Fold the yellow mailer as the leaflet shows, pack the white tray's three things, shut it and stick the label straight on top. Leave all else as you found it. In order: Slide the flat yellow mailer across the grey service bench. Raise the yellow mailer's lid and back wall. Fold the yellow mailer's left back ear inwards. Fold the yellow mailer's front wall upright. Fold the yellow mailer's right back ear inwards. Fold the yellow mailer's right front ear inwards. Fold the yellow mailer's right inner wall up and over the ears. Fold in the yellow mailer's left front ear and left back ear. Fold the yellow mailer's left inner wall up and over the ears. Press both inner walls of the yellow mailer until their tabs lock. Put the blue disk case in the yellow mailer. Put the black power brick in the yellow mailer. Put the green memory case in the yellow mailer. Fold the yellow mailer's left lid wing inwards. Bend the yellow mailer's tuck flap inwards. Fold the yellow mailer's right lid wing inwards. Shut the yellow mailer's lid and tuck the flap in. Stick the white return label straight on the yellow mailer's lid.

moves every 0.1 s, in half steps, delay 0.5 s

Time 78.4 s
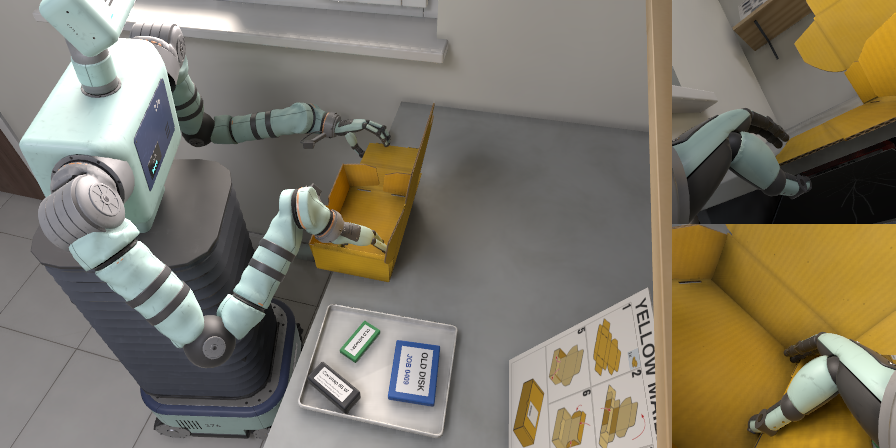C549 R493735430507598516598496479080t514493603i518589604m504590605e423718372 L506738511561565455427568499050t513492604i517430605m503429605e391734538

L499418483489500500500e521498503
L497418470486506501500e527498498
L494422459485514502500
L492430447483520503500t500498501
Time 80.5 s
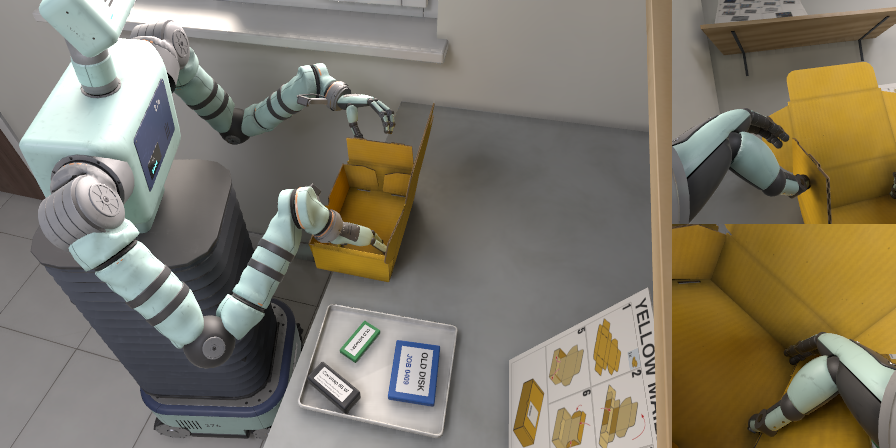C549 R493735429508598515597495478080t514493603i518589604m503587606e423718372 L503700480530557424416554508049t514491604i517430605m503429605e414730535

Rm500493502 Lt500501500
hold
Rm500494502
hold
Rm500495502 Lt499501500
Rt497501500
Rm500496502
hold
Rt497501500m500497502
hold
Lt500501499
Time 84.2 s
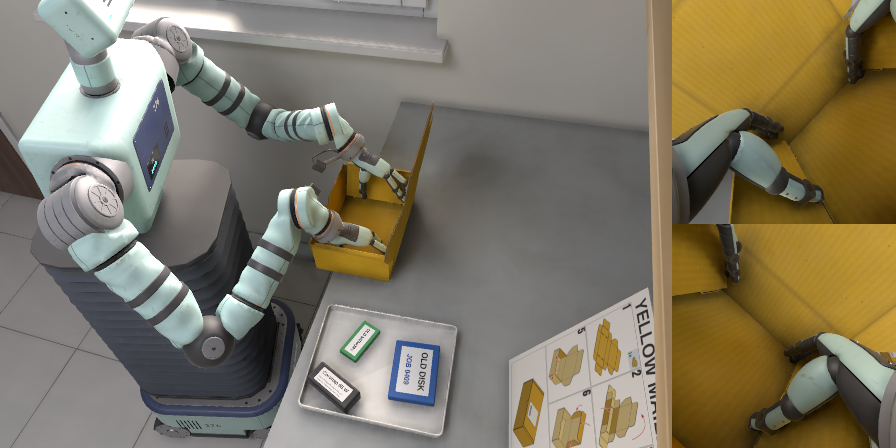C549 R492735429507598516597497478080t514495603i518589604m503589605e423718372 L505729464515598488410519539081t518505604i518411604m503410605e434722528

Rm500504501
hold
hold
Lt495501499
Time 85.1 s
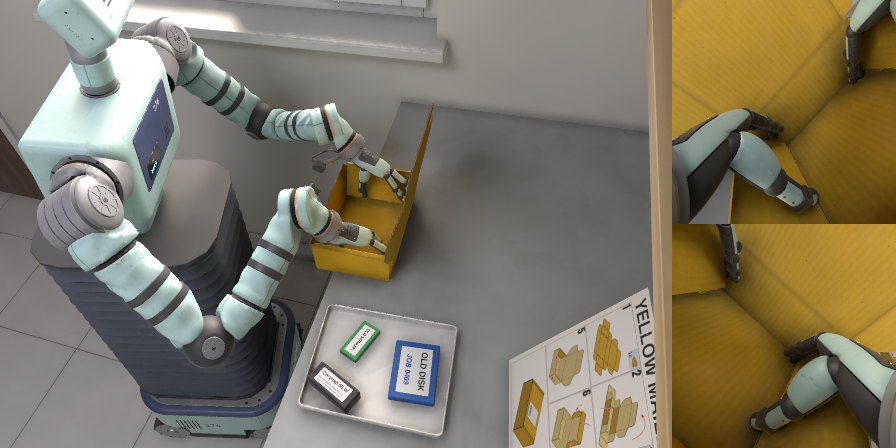C549 R492735429507598516597497478080t513495603i518589604m503589605e423718372 L505729463515598488410519539081t514505603i518411604m503410605e434723528

hold
hold
Rm500505500
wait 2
Rm500506499
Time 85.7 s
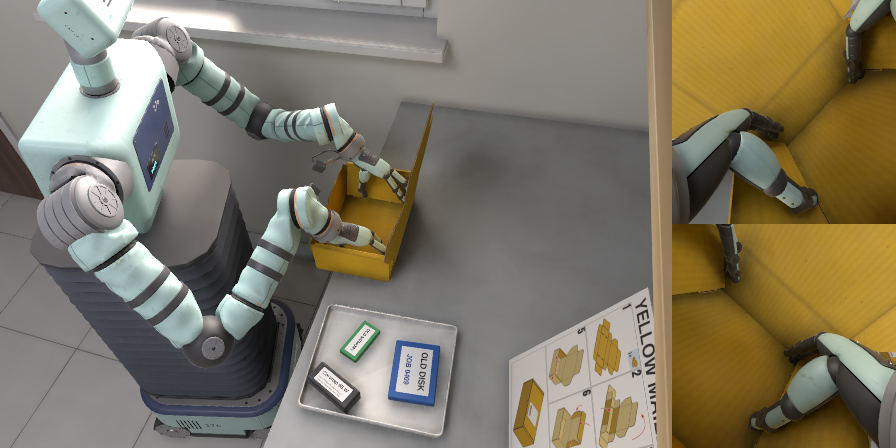C549 R492735429508598516597496478080t513496604i518589604m504589606e423718372 L505729463515598488410519539081t513505602i518411604m503410605e434723528

hold
R501508499500498500500t497500500 L499498504495500493500
R500492497497498494500m500502500 L495494506489500482500t496500500
R496480496494500483500m500499500 L489488509485502475500
R493474496489500468500m500496500 L485486510483502471500t497500500
R491474495486500462500m500496500 L483488512486500468500
R491476495484500461500e489494476 L486490512489498468500t498501500
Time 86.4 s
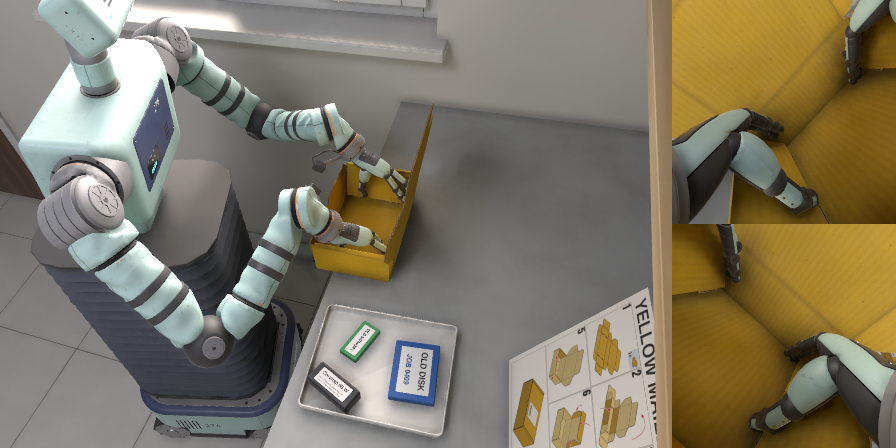C549 R493735429507598516598497478080t513494603i518589604m504594605e423718372 L506730464517598486410521538081t513506602i518411604m503410605e433723529

R491482495483500462500 L489492512493496466500
R491486495483500462500 L492494512494496465500
R487488493484502464500 L491496513496496466500
R484490494482506464500t498500500 L489496515496494466500
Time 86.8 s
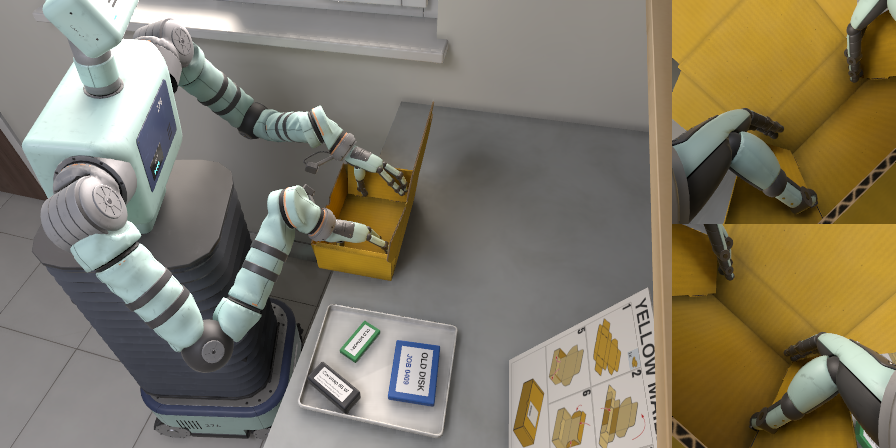C549 R493731428526596508595476479080t513495604i518589604m504591605e421719370 L504727465536590476417543535081t512505603i518411604m503410605e424727535

R483492492482508464500e490502493 L492496514499494472500t498501500
R480494492482506464500 L496496513502496483500
R484496491483506474500 L500496511505496491500t497501499
R491498486487506488500 L503496514507494495500
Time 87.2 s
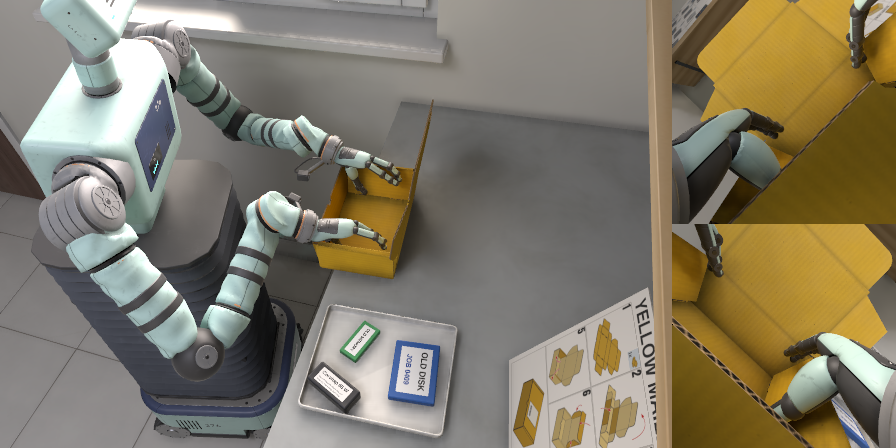C549 R491727427552585496584448483080t513495604i518589604m504590605e417718366 L503726468558577474429564530081t513505603i518411604m503410605e413730537

R494498483490506499500 L503496514506494497500t494500499
R495498482492506503500t492500499 L503496514507496498500
R495496482492506503500t490500499 L503494514508496500500t490500500
R495496482492506503500t488500499 L505494515507496498500t488500500
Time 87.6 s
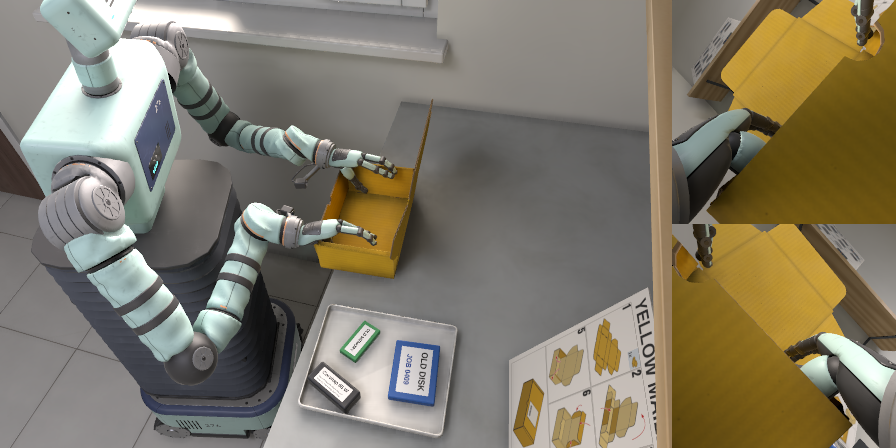C549 R488725425571568483567427487080t516496604i518589604m504590605e415719365 L503725470569568477437573528081t516505603i518411604m503410605e406732536

R496496480490506505500 L505496518507498498500
R495496479490504505500t484500499 L504496520510498498500t485500499
R495498482492502503500t480500499 L505496518
Rt479501500 L505498515507502498500t478499499
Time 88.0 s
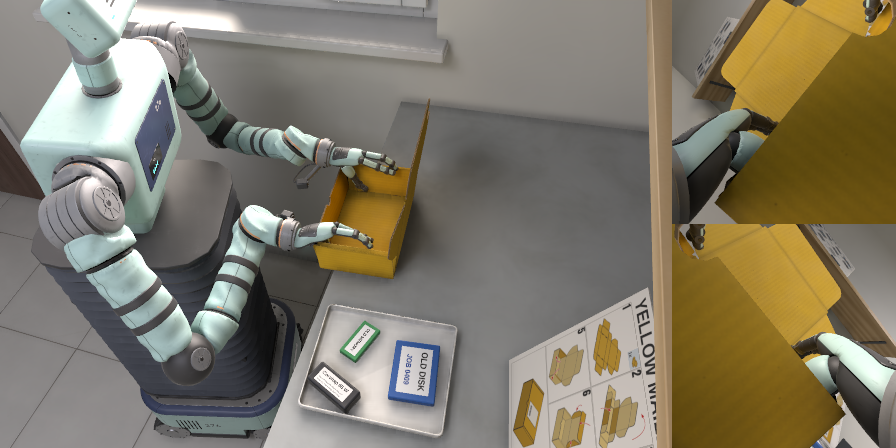C549 R487725422570567476567426488080t522495604i518589604m504590605e413720366 L503725473571569483437572528081t522505603i518411604m503410605e405733534

Rt476501499 Lt477499500
Rt474502499 Lt476498500
R498498487t472502498 Lt474498500
Rt471502498 Lt472498498
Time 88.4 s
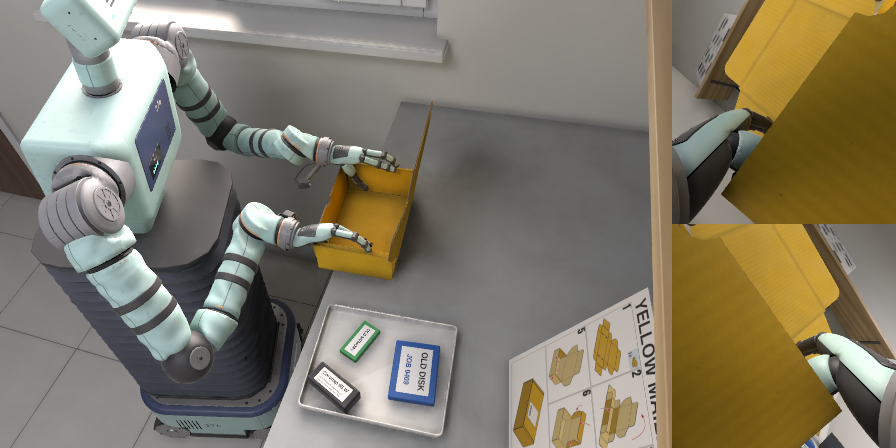C549 R487725420567568469567427487080t527496603i518589604m504590605e412722368 L504724474571569488436571528081t527505602i518411604m503410605e405733533

Rt469502498 Lt473498499
Rt468502497 Lt471498498
Rt468502496 Lt469498497
R497500486494494500500t468503496 L503498517504506496500t469498497
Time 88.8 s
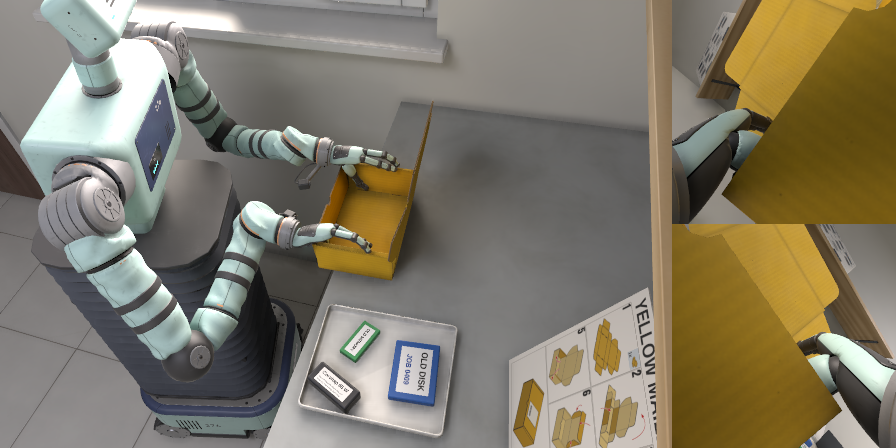C549 R487725420566568468567427486080t526496603i518589604m504590605e412722368 L504724474572569490435571527081t527505603i518411604m503410605e405733532

R495500482 L504498520503506494500t469498497
R495498482493494499500t469502496 L504498520503506494500t467497496
Rt469500496 L503498517
Rt468500495 Lt467497496
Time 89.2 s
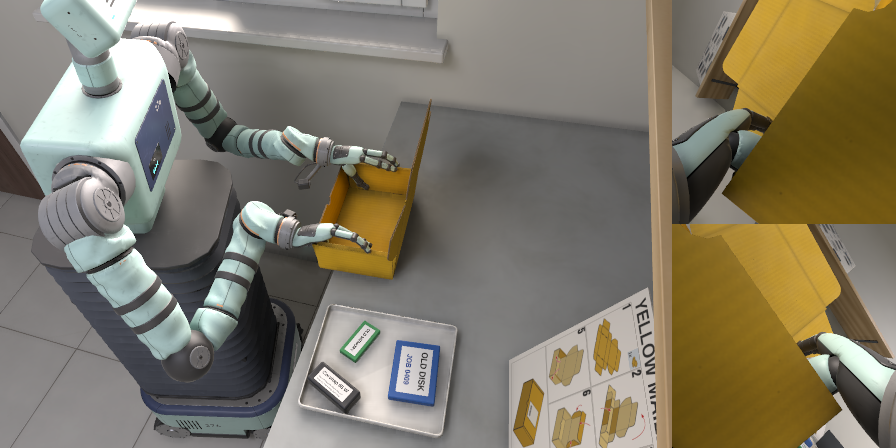C549 R487725420567568469567427486079t522497604i518589604m504590605e412722368 L504724474571569489435571527081t525503603i518411604m503410605e405733532

R498500485t468499495 Lt468498496
Lt469499496
Rt469500495 Lt469500495
Rt470501496 Lt469500495
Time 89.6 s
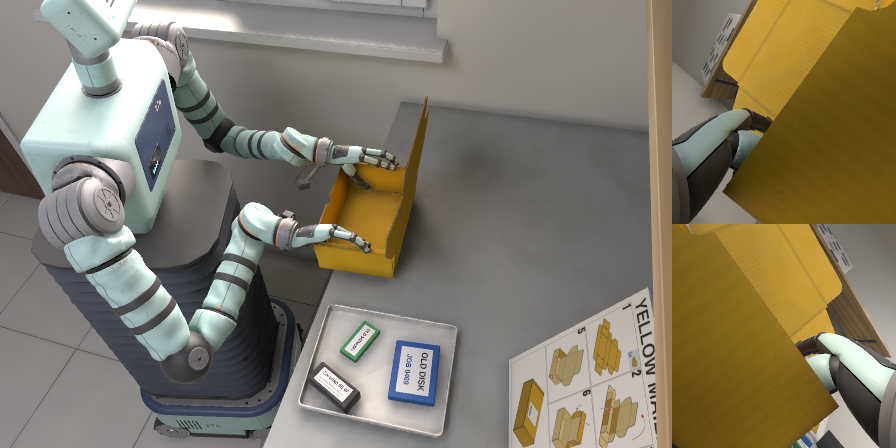C549 R486724419568567469566426486079t525498605i518589604m504590605e412722367 L504724475573567488437573525080t523503604i518411604m503410605e403734532

Rt471501497 L505498515t468501495
Rt472501497 Lt470500495
R500500489493496507500t472501497 L505500513510504501500t471500496
R502500491495498514500t473501497e510490490 L505500510513504509500
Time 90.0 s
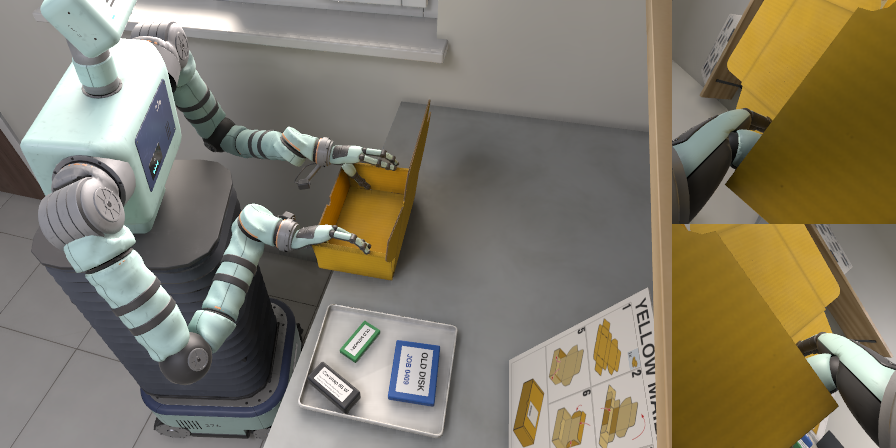C549 R486725419568567469566426486080t526496604i518589604m504590605e412722367 L504724475573567487437573526079t525502605i518411604m503410605e403734532

R505502494496498519500 L506502505515504514500t472499497
R506504497498498520500t474499497 L506502503515502514500t473500497
R506504497498500520500t476499498 L501502501513502515500t475501496
R506506497498500520500t478498498 L501502499515502516500
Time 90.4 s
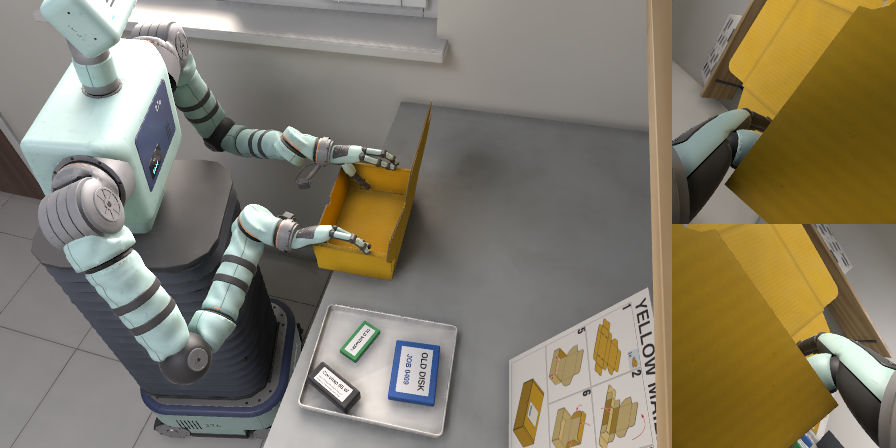C549 R486725419567568469567427486080t527496604i518589604m504590605e412722367 L504724475572568488436572526081t525504604i518411604m503410605e404734532

R503506497498500517500 L501504499512502514500t477503496m502503501
Rt481496497m502497501 Lm503506502
R501506496t482495497 Lt480504497
Rt483494497m503494502 L502504504507504504500t482504497m504509502
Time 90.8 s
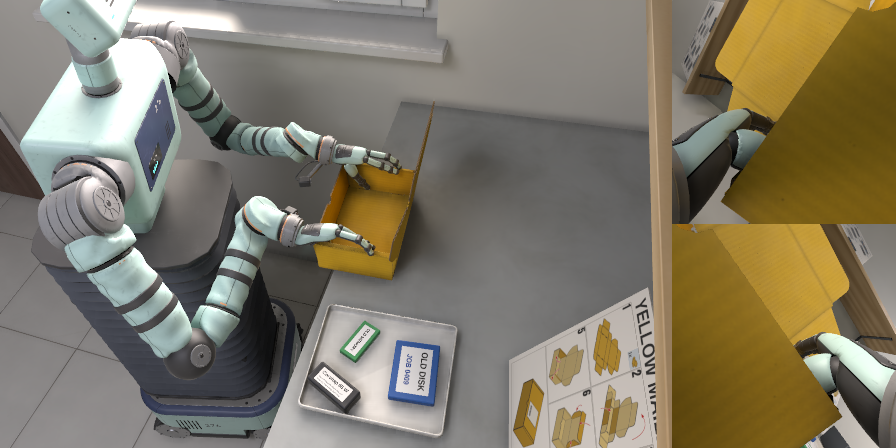C549 R488726420557576470576437483079t523498605i518590604m503591605e413723370 L504725474564576492429563530080t523502605i518411604m502408605e409733532

Rt485493497 Lt483504497m504510502
Rt486493497m504493503 Lt484505497m505511503
Rt487492497m504492503 Lt485505497m505511503
R497504497497494500500t488491496m505492502 L499504504503504500500t486506497m505512503e506496520
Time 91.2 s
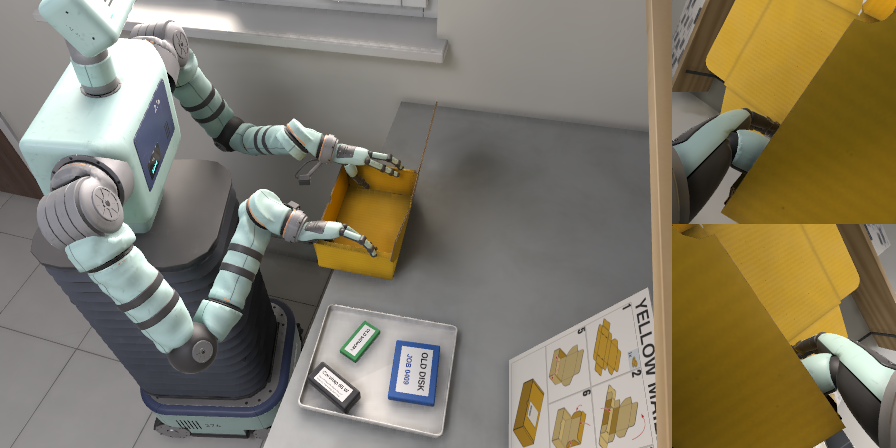C549 R488726420553579469579441482079t522500605i518589604m501593604e414724373 L504725473561579494426559531081t520501605i518411604m500405604e411732530

R494502500497492489500t489491496m505491502 L496502502497506492500t487506497m506513503
R492498506495490482500m505491502 L493500502492506485500t488506497m506513503
R489496509495490479500e503486473 L490496502491506481500t490505497
R489498503495492485500t488498499 L493496505495506485500t492503498m502505501
R493500493496498496500t489499499 L498498509503502494500m499495499
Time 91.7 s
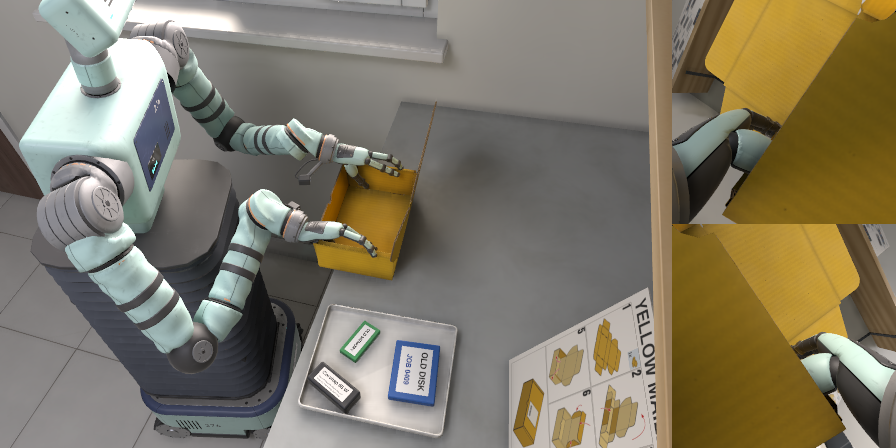C549 R488726420553579469578440483080t523497605i518589604m501593605e414723372 L504725473561579495426559532081t521502605i518411604m501406604e411732531

R498502490495500509500t489500500m501498500 L503500508507498504500t494501499m499492498
R502504491498500517500 L507502504510500512500t493500499m498493498
R507506493500498524500t488500500m501499500 L507506501511502518500t491500499m497496499
R508508494501498528500t487500499m500498500 L508506500512502519500t491500499
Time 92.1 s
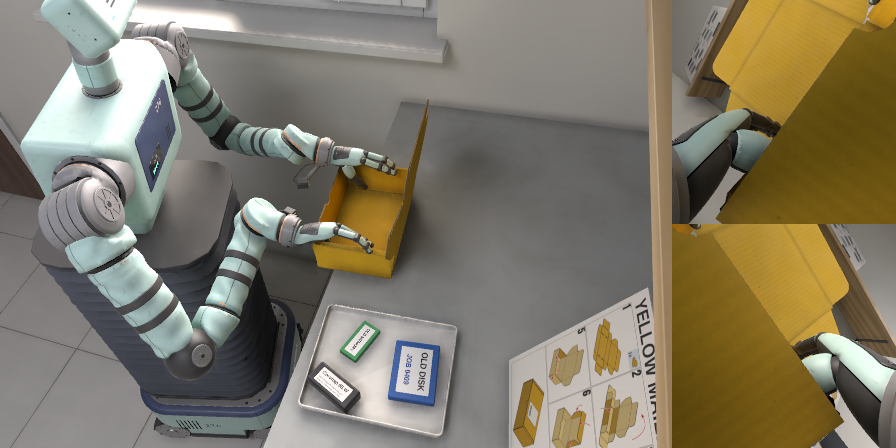C549 R487725421566569470568428487080t522492602i518589604m505587606e413722368 L503725473570570488435570529081t517508603i518411604m507419607e406733534

R507510495501498523500t487500499 L507506501510500515500t491499499
L506504503506500508500
Rm502490502 L504502504
Rm502488503 Lm498503501
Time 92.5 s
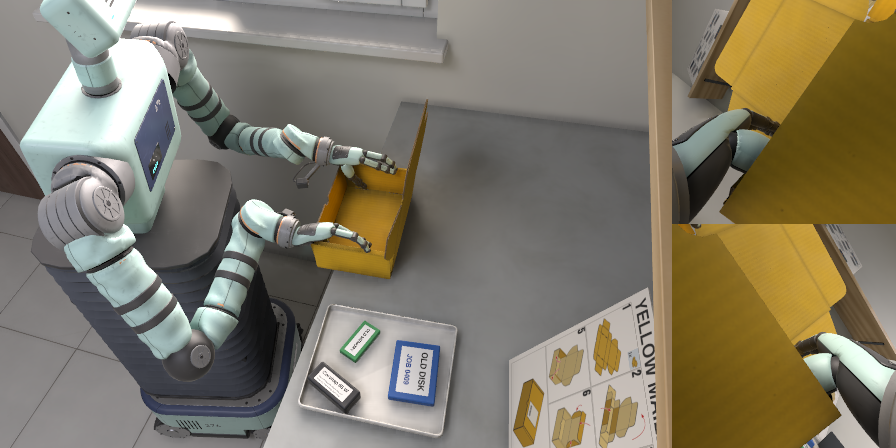C549 R486726420562572470572432487080t525494603i518589604m505589606e413722369 L503725474566574491431565531081t519507603i518411604m505411605e409732533

Rm502487503
Rm503486503 Lt491499500
Rm503485503 Lm498503501
Rm503483503
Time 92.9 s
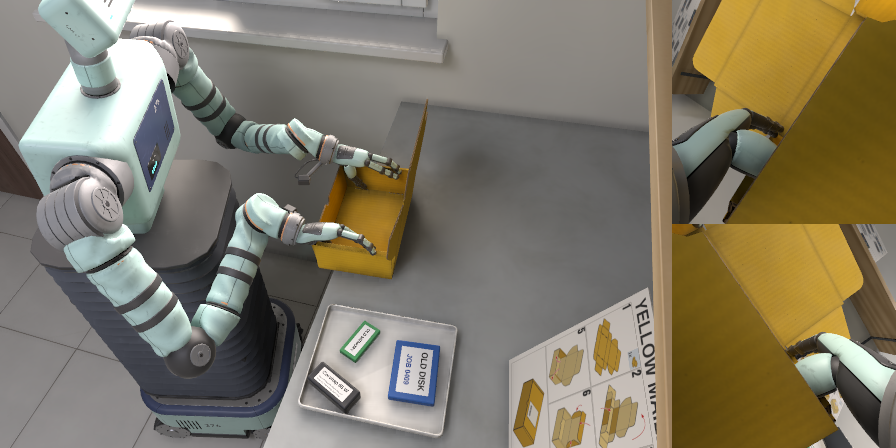C549 R487726420555578470578439486080t525496604i518589604m503596603e413723370 L504726473559581495425557534081t519506603i518411604m504409605e412732532

Rm503482503
R501504499499496501500m503481503 L503498506498500493500t491500499
R499498501498492487500m503480503e505484474 L500492503491498481500
R496496504498490482500m503481503 L499490504489498476500m498503500
R494496497495494487500m503484502 L498490509494496483500t494499500
R497500494494498500500t488502500 L500494508500496494500t493498500m498501500
R503504494498498514500m502490500 L506500505506498505500t494498500m499500500
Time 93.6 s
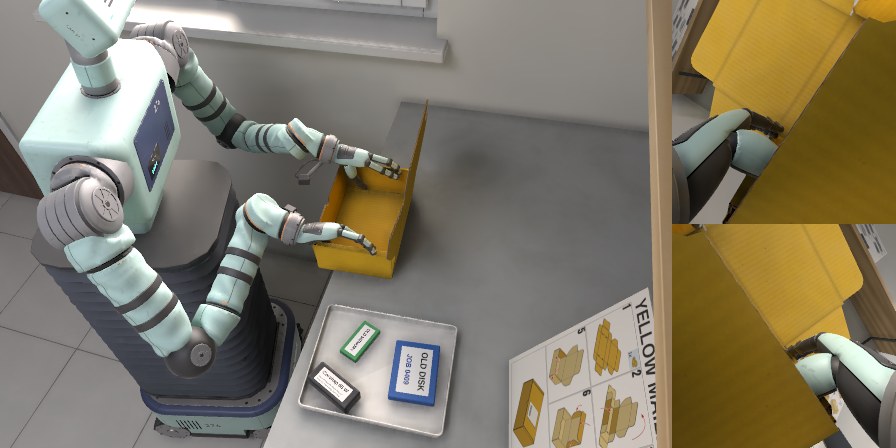C549 R487726420557577471577438486080t524494603i518589604m503594604e413723370 L504726473560579494426559534081t519506603i518411604m504410606e412732532

R507510495500496524500m501491500 L509504502509500517500t491498500m499500500
R510514495501496528500m501491501 L511510500511500521500
R510516495501498525500t487499499m502490501 L511512500511502518500m500502501
Rm504488502 Lt495500499m500505502
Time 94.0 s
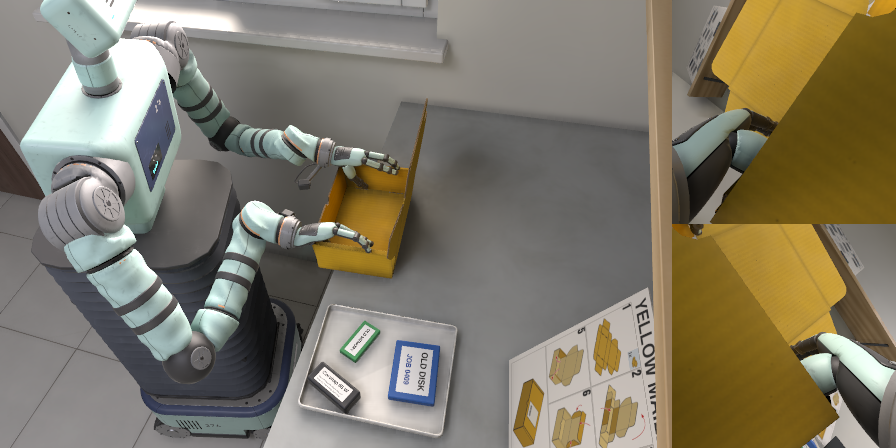C549 R487725421565570471571430489080t525492603i518589604m504585606e414721367 L504725474569572492432568528081t519508603i518411604m503412605e407733532

Rm505487502 Lt493501499m501508502
R506512497499496510500 Lm501509502
L507506504502500504500t492500499m500511502
Rm506486503 Lm500512503
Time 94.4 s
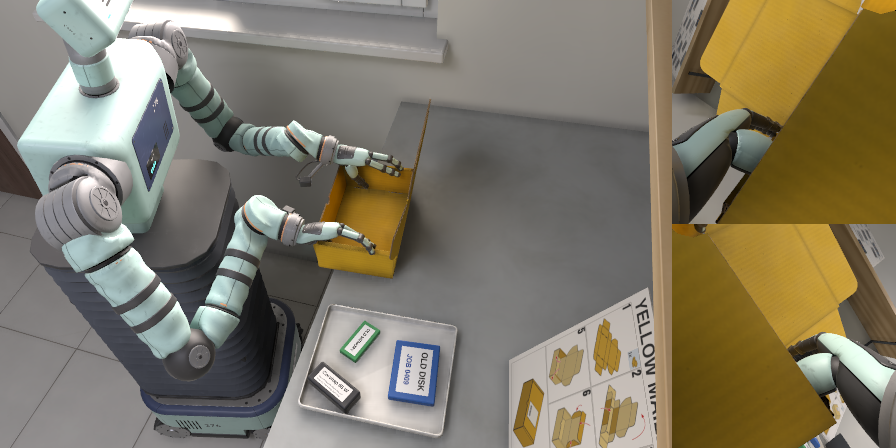C549 R488726420555579472579440488080t525496604i518589604m501591604e414721369 L505726473560580497425558532081t518505604i518411604m502405604e412732530

Lm501513503
Rm506485503 Lm501514503
Rm506485503 Lm501515503
hold
Rm506484503 Lm501516503
Rm507484503 Lm501517503
Ri500501500 L504508504m501518503
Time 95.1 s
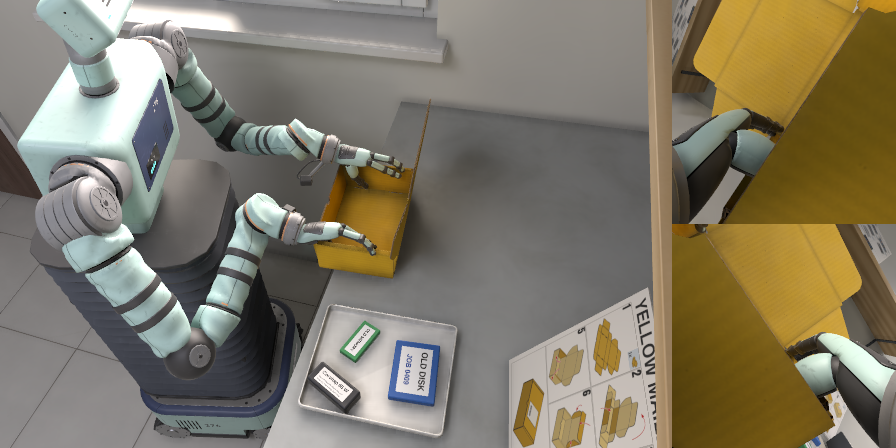C549 R487726420555579472579440488080t526497604i518589604m502591605e414722369 L505726473560580497425557532081t519507603i518411604m503406604e412732530

Lm501519503
Rm507483503 Lm501520503
Lm501521503
Lm501522503
Rm507483502
Ri499501500 Lm501523503
Rm507482502 Lm501524502
Lm501524502
Lm501524502
Lm501524502
Ri498501499 Lm501524501
Lm501525501
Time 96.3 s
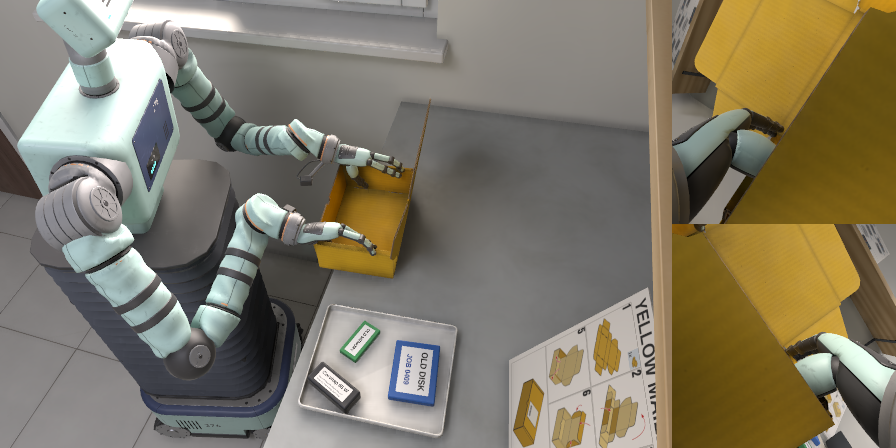C549 R487726420555578472579440488080t526496603i518589604m503591605e414722369 L505726473560580497425558532081t519507603i518411604m503407605e412732530

Rm507482502
Lm501525501
Lm501526501
hold
hold
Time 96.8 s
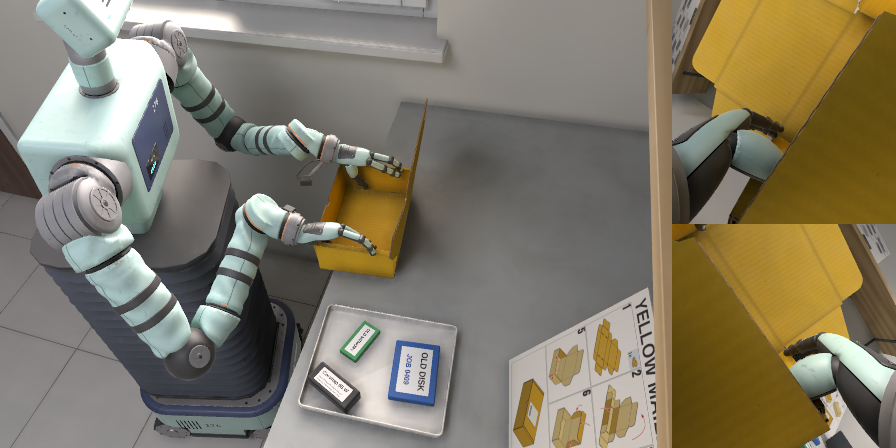C549 R487726420555578472579440488080t526496603i518589604m503590605e414722369 L505725473560580496425558532081t519507603i518411604m503408605e412732530

Lm501527501
Rm507481501
Ri498499500
Ri498497500 Lm501527500
Ri498496501m507481502 Lm501528500
Ri498495501
Ri498494502 Lm499508500
Ri498492502m506481502 Lt496500500m499501500
Ri497491502 Lt494499500m499497500
Ri497490502 Lm499493500
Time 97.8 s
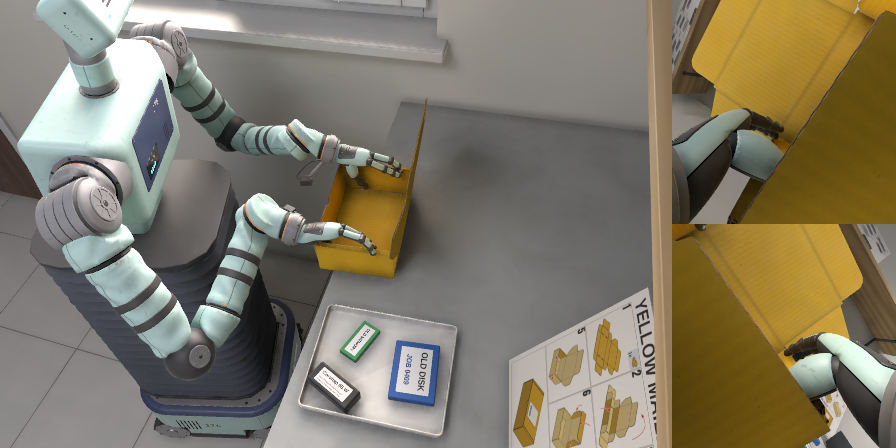C549 R488726420555579472579440488080t526495603i518588604m504590605e414722369 L505726473559580497425557533075t518506603i518411604m505427606e412732530

Ri497489502 Lt492499500m498493501
Ri497489502 Lt493499500m498489500
Ri497489502 Lm497486500
Lm497485499
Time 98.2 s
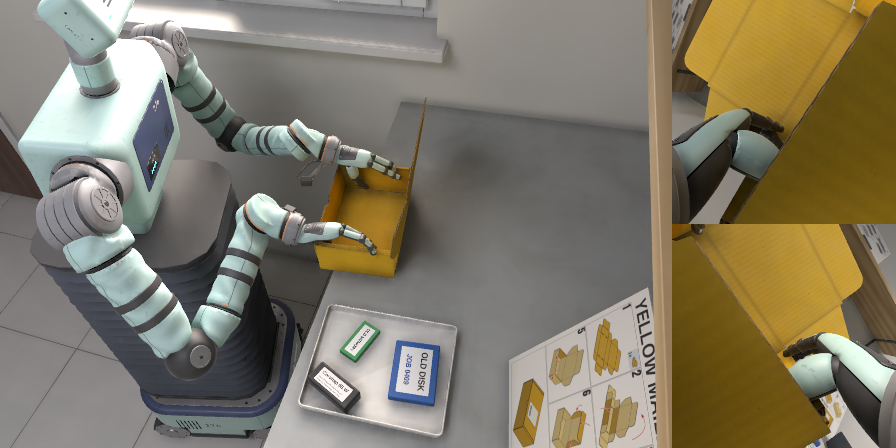C549 R488725420555578472579440488080t526495603i518585605m504590605e414722369 L505727473558581497424556533073t518506603i518411604m505430606e413732530

Ri497492501 Lt492499500m497487499
Lm497491498
Ri496494500 Lm497494498
hold
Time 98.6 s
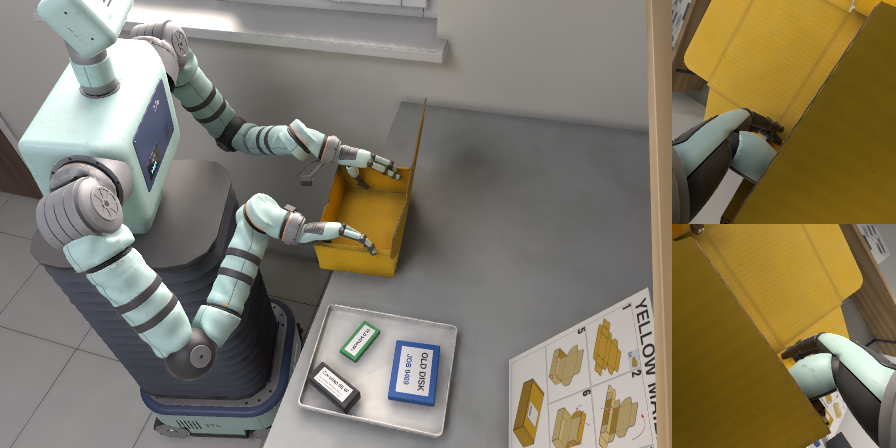C549 R488725420555578472579440488078t526494603i518581606m503589605e414721369 L505727473558582497424555533077t518505603i518411604m505420606e413732530

Ri496493501m507482502
Ri496492502 Lt491499500m498499500
Lm499500500
Ri496494500
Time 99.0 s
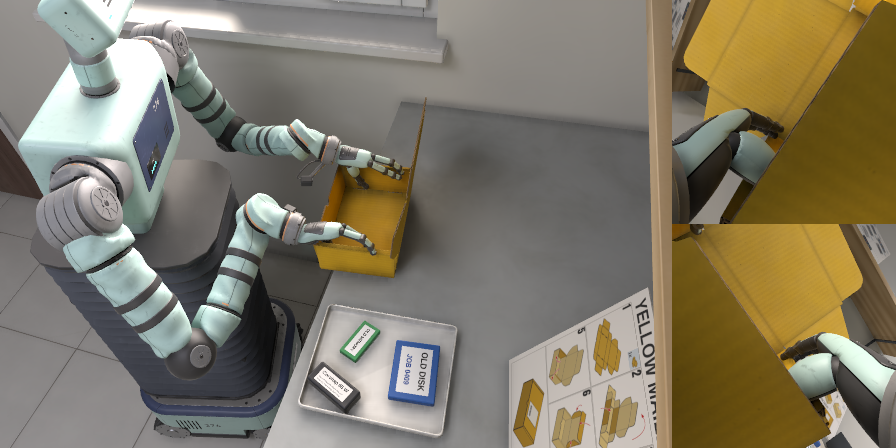C549 R488725420555578472579440488078t526494603i518580606m503589605e414721369 L505727473558582497423555533081t518505603i518411604m503408605e413732529

Ri495495500 Lm499501500
Ri495496500 Lt491499499m499501500
Ri495497500 Lm499502500
hold
Ri495497500
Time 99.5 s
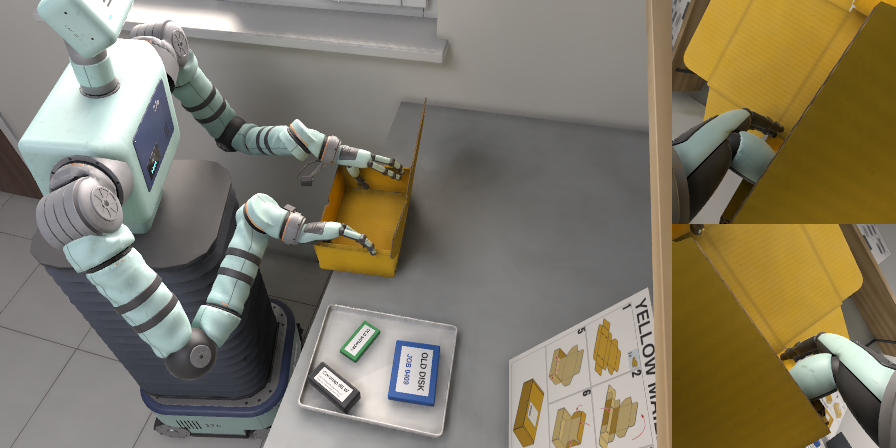C549 R488725420555578472579440488077t526494603i518580607m503589605e414721369 L505727473558582497423555533081t517505604i518411604m503407605e413732529

Lt490499500m499502501
Ri494498500m507482503
Lm500503501
hold
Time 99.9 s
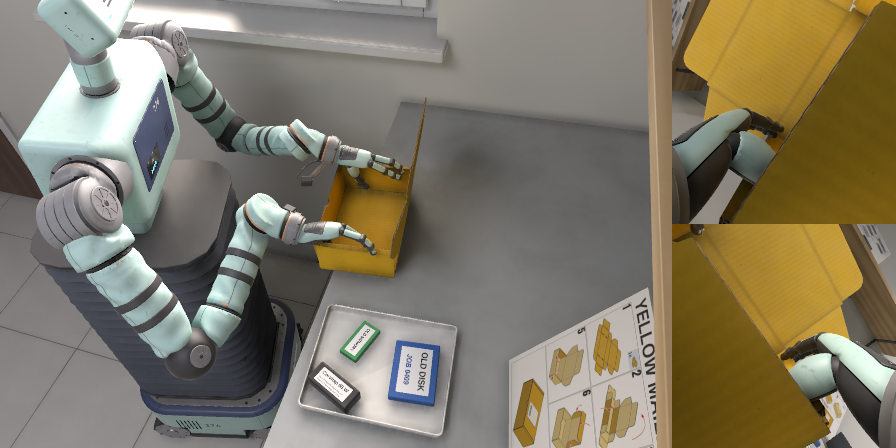C549 R488725420555579472579440488078t525495603i518581606m503590605e414721369 L505727473558582497423555533081t517505603i518411604m503409605e413732529

Rm507482502
hold
Ri494498499 Lm499503500
Rm508482501
hold
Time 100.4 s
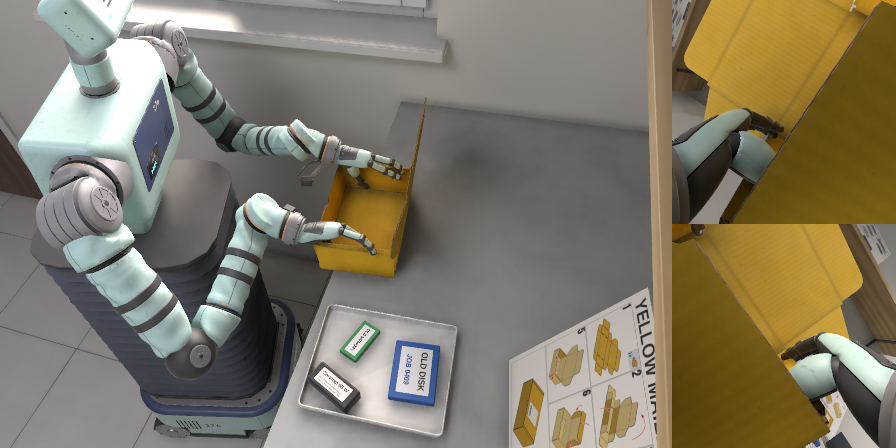C549 R488725420555578472579440488078t525495603i518581606m503590606e414722369 L505727473558581497423556532081t517505604i518411604m504410605e413732529

Ri495496500
Ri495495501 Lt489499499
hold
Ri495494501
Ri495496500 Lm499501501
hold
Rm509482501
hold
Ri494496500 Lm499501500
hold
Ri494495500
hold
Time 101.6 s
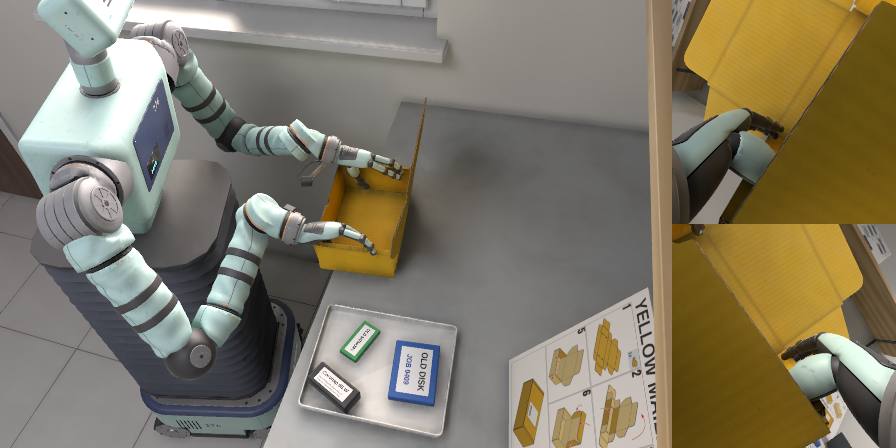C549 R488725420555579472579440488078t525495603i518581606m503590605e414721369 L505727473558581497423556532081t517505603i518411604m504411606e413732529

Ri494494501 Lt489499500
Lm499500500
hold
Ri494494500 Lt488499499
Rm510482501
hold
Ri494494501
hold
Lm499500499
hold
Ri494495500
Ri494496500
Ri494497500
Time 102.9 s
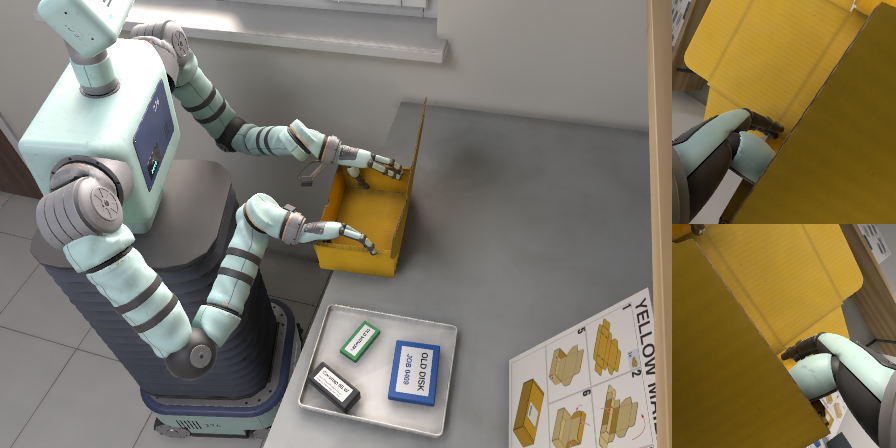C549 R488725420555579472579440488078t525495603i518581606m503590605e414721369 L505727473558581497423556532081t517505604i518411604m504410605e413732529

Lm499500501
Ri494498500
Ri494498499
Ri493499499m511482502
hold
Ri493498500 Lt488499499m499501500
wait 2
R501512499499498501500 L502498507498502493500
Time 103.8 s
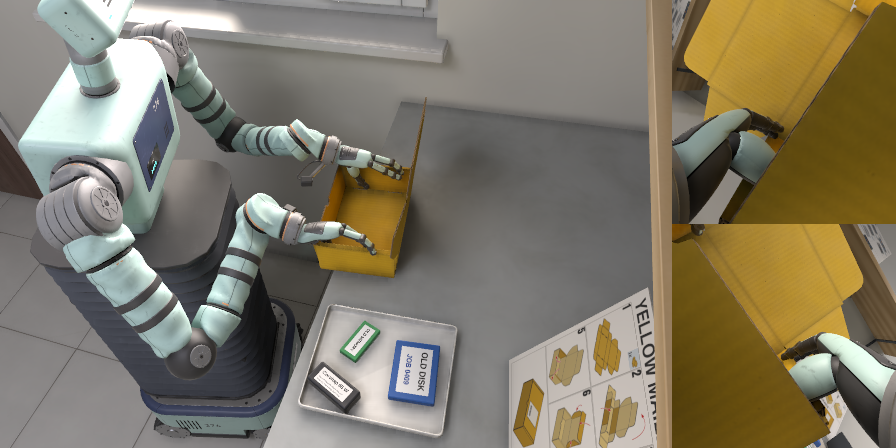C549 R488725420555579472579440488078t525495603i518581606m503590605e414722369 L505727473558582497423556532081t517505604i518411604m503410605e413732529

R500510500495500493500i493498499e501494490 L500496508495502487500
R497506500494500489500e502494489 L500494508495504485500
R496502502495498487500i492499499 L498494509495504485500
R493500502495496487500m510483500 L495494509495504485500t488498500
R493498502495494487500m510485499 L496492507495504485500m499499500
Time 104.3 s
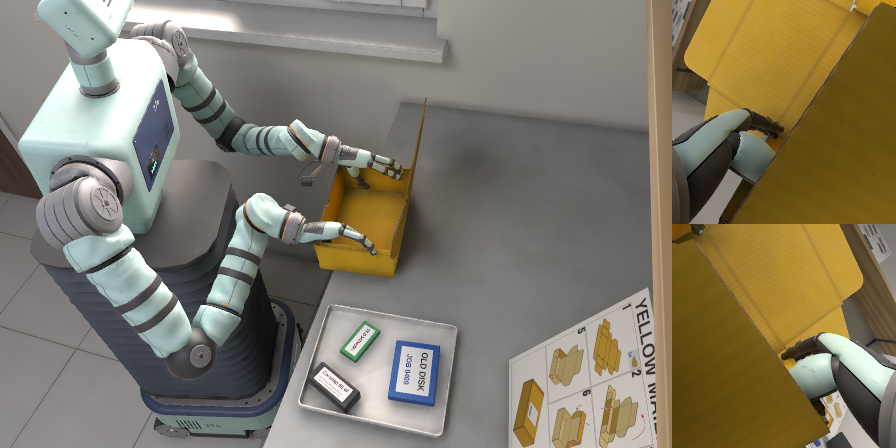C549 R488726420556578472578439488078t525495603i518581606m503590606e414722369 L505727473559580496424557532081t517505603i518411604m503411605e412732530

R494500500495488493500 L496494507497500486500
R499502499496482499500i491501499m510486499 L499496507498496490500e490502499
R499502499497484500500m510487499 Lt489497499
Rt486502500i491500499m510488499 Lt490497499m501500500
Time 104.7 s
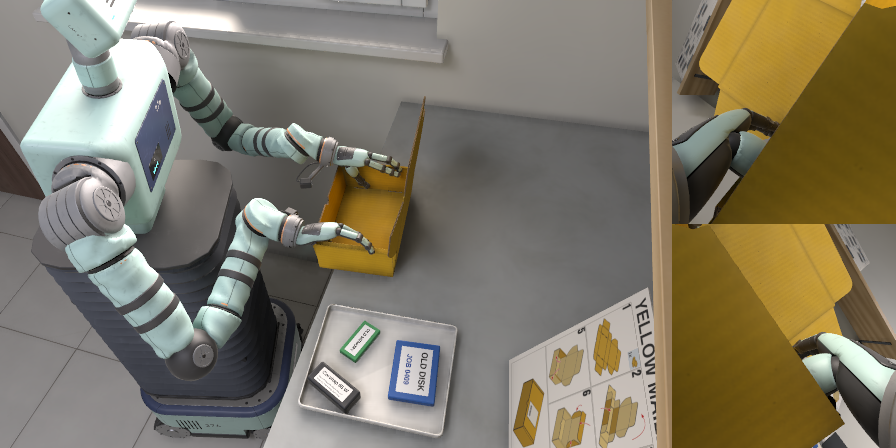C549 R488725421565570470571430488078t525492602i518579606m504587607e414722368 L504726474567574491431566530081t516506603i518411604m503411605e408733532

Lt490498499
Rm511489500
L500496503t491498499
Rm511490500
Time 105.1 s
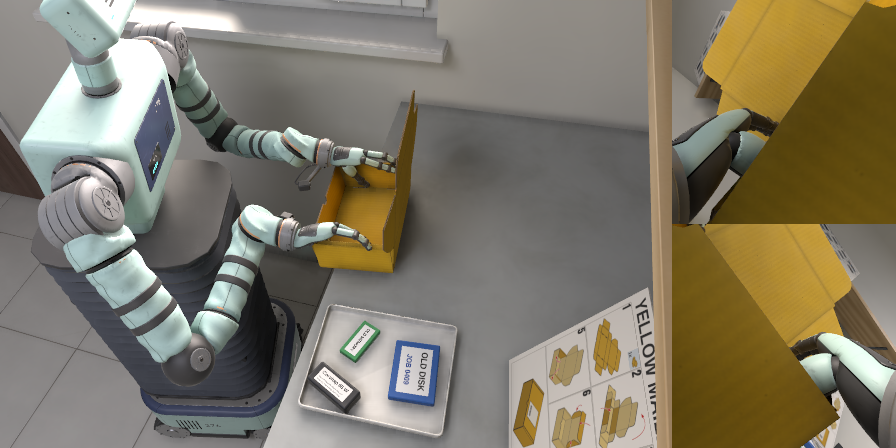C549 R487725421569568475568427493078t526492602i518579606m504587606e414719364 L504725474571569491435571527081t514507604i518411604m503410606e405733532

Ri491499499
Rm511491499 Lt492498499
Ri490499499
Ri490498500m511492500
hold
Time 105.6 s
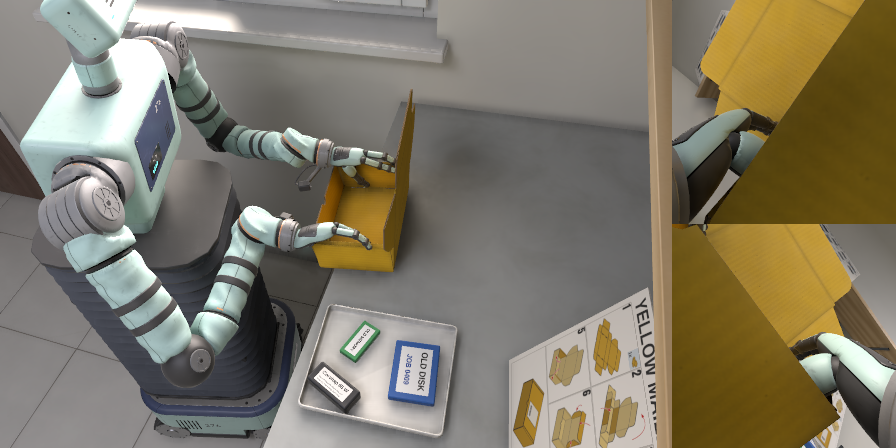C549 R487725422569568475568427493078t526492602i518579606m504587606e414719364 L504725474571569491435571527081t514507603i518411604m504410606e405734532

Rm512492500
R500502497494496500500m512493500 Lt493498500
Ri490498499
Ri490499499
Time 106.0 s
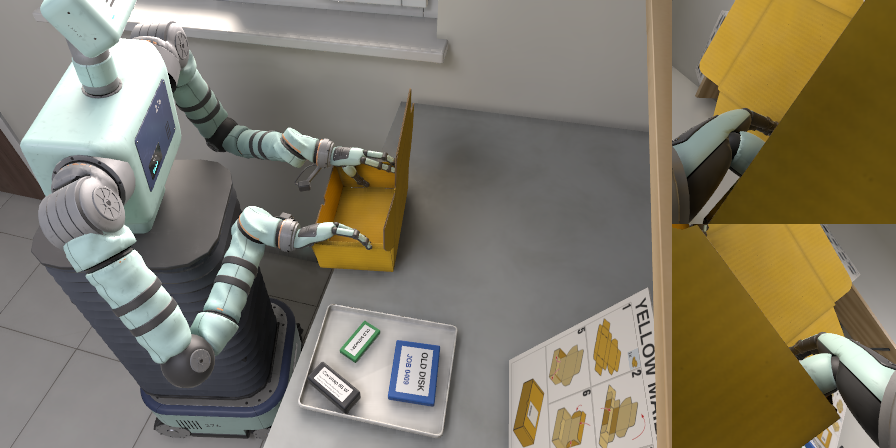C549 R487725422570568476568427493078t526492602i518580606m503587605e414719364 L504725474572569491435571527081t514507603i518411604m504410606e405733532

Ri490500498m512494500
Ri489500498
Rm512495499
Ri489498500m512495500
hold
Ri489499499m513495500
Ri489500498
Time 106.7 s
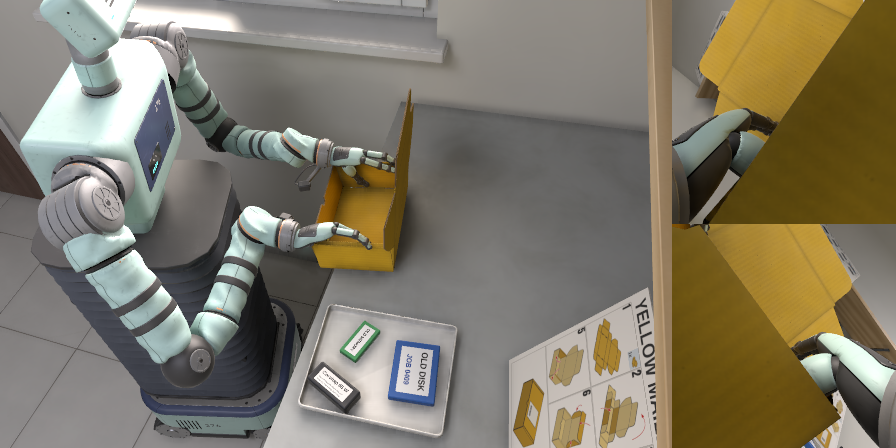C549 R487725422570567475568427493078t526493602i518580606m503588606e414719364 L504725474572569491435571527081t514507603i518411604m504410606e405733532

Ri489501498m513496500
Ri489502498
hold
hold
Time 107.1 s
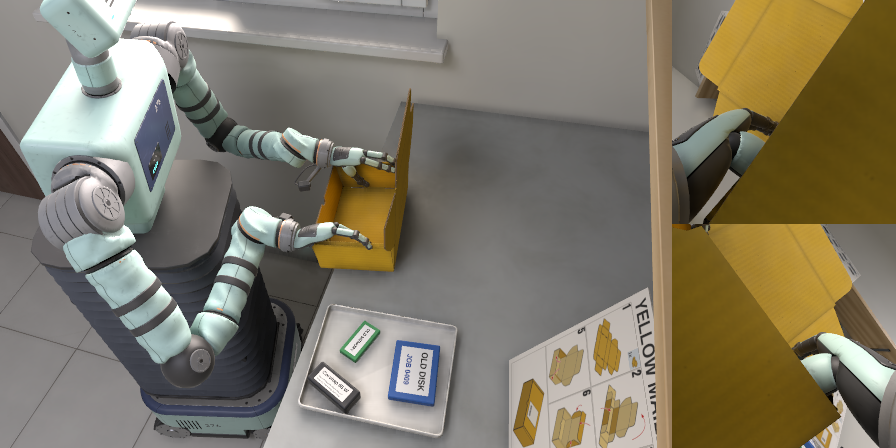C549 R487725422570567475568427494078t525493603i518580607m503588606e414719364 L504725474572569491435571527081t514507603i518411604m504410606e405733532

Ri488501498
Rm514496500
hold
Ri488501498m514496499
hold
